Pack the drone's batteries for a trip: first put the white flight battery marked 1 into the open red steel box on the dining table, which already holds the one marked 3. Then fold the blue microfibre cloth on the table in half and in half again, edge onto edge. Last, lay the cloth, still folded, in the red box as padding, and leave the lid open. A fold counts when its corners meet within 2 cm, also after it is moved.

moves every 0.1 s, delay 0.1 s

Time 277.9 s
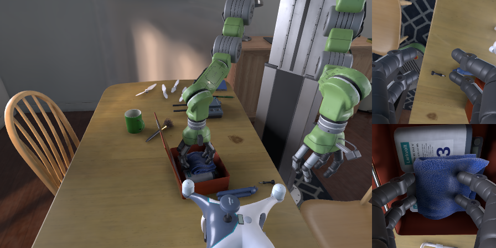C533 R511652420499600500597501526057t518466647i518539646m482539646r482465646e543574488 L591625376500600500405500470045t518531646i518469647m482469647r482531646e623576446

Ri500497500m500501500
Ri500495500m500499500
Rm500498500r500500499
R500501500500500500500i500496500m500497500
Rm500496501
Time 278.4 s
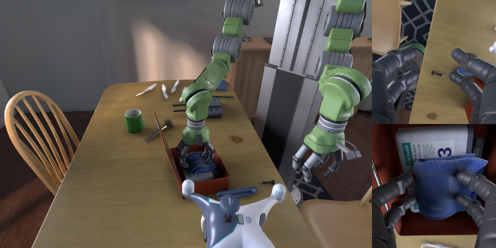C533 R511652420499600500597501526056t518465647i518537646m482540646r482465647e542574488 L591625376500600500405500470045t518531646i518469647m482469647r482531646e623576446

Ri500497501m500496501
R500501501m500496501
hold
Rm500497500
R500498501i500500499
R500490501
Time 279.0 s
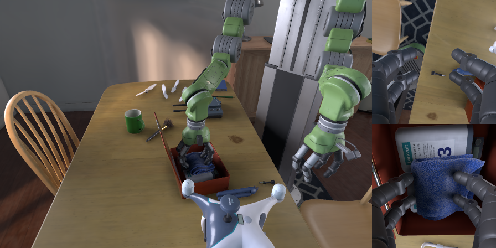C533 R511652420500600500597500526053t518465647i518534647m482535647r482464646e542573488 L591625376500600500405500470045t518531646i518469647m482469647r482531646e623576446

R499482501i500501499
R500477501i500502500m500500499
R502475502m500501499
R508474505m500501500
R515472509
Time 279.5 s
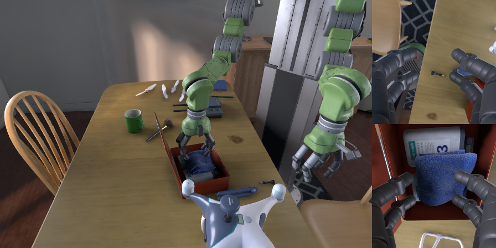C533 R511642420499600500597501525054t518465647i518535646m482535646r482464646e543574490 L591625376500600500405500470045t518531646i518469647m482469647r482531646e623576446

R524470515
R528470517
R523477514
R515486509
R507495504
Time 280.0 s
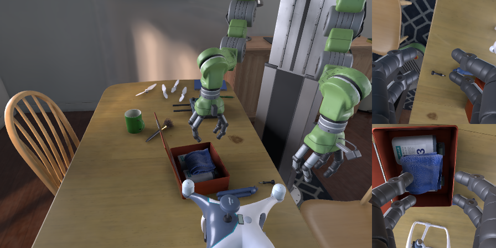C533 R522628426499600499597501526054t518465647i518535646m482535647r482464646e550577498 L592625376500600500405500470045t518531646i518469647m482469647r482531646e623576446

hold
hold
R500501502
hold
hold
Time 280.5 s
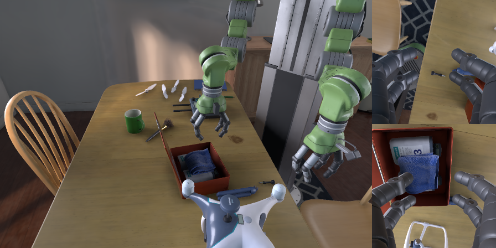C533 R523627427500600500597500526054t518465647i518535646m482535647r482464646e550577498 L591625376500600500405500470045t518531646i518469647m482469647r482531646e623576446

hold
hold
hold
hold
hold
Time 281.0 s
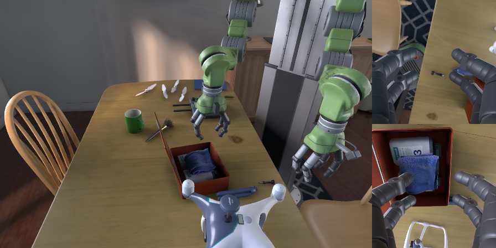C533 R523627427500600500597500526054t518465647i518535646m482535647r482464646e550577498 L591625376500600500405500470045t518531646i518469647m482469647r482531646e623576446

hold
hold
hold
hold
hold
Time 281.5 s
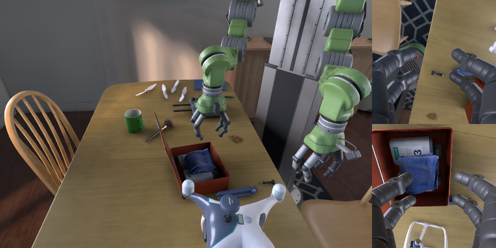C533 R523627427499600500597501526054t518465647i518535646m482535647r482464646e550577498 L591625376500600500405500470045t518531646i518469647m482469647r482531646e623576446

done
